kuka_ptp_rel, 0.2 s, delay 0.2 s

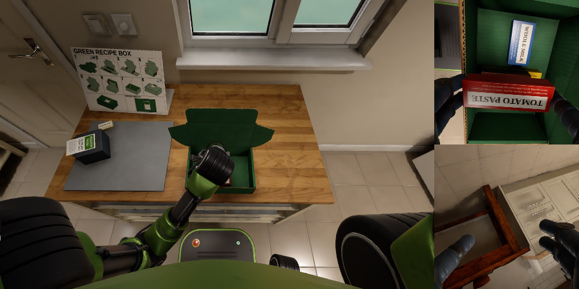R joints -2 -53 105 20 -98 106, -128 -236 705, -76 -35 -55, 17 -92 36, 79, tips 0 -49 145, 12 48 146, -12 47 147. L joints -47 -4 135 -31 -96 -145, 371 1 952, 8 -2 -100, 100 1 8, 95, tips 0 57 146, 12 -55 147, -12 -54 147. Torso joints 608. Base. Head 0 60. Camera 96 0 1597, 50 0 -87, 0 -100 0

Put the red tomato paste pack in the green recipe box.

R: PTP_REL {A1 1.04, A2 -0.05, A3 0.04, A4 -0.77, A5 -0.24, A6 -0.77}
R: GRIP(78.9)
L: PTP_REL {A1 -0.63, A2 0.72, A3 -7.10, A4 0.28, A5 4.13, A6 3.56}
L: GRIP(79.6)
